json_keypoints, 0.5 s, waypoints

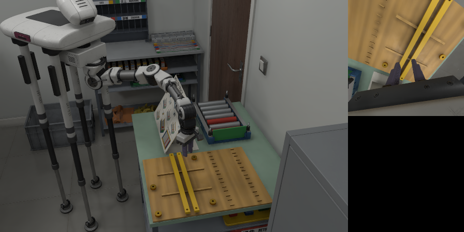R 900 -95 164, 0 0 -100, -9 -100 0, 30. Base. Camera 1567 -1152 1169, -48 69 -54, 82 57 -2
{"arm": {"points": [900.3, -95.5, 284.0, 902.2, -70.6, 164.0, 897.6, -120.1, 163.9]}, "base": [0.0, 0.0, 0.000]}

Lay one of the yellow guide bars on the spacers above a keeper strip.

{"arm": {"points": [888.5, -154.2, 193.7, 903.6, -134.4, 73.7, 872.3, -173.0, 73.7]}, "base": [-0.1, 0.0, 0.000]}
